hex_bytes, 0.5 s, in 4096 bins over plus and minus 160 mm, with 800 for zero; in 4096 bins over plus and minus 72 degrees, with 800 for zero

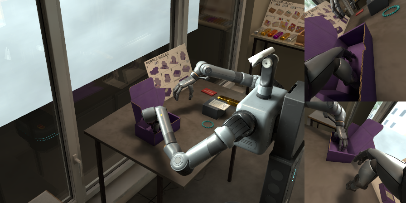R 190 1135 1881, -12 98 -19, -95 -17 -27, 73, tips 17 2 124, 28 91 125, 6 92 124, -17 91 121. L 20 1240 1661, 0 100 0, -21 0 -98, 94, tips 17 9 123, 29 -102 125, 6 -102 125, -17 -101 121. Camera 1263, 0 53 85, 100 0 0

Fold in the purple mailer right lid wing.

8047DE7F77FE7FE80F3C88008008008008008008008008008008008008308037DB800800801066800800800800800800800800800800800800
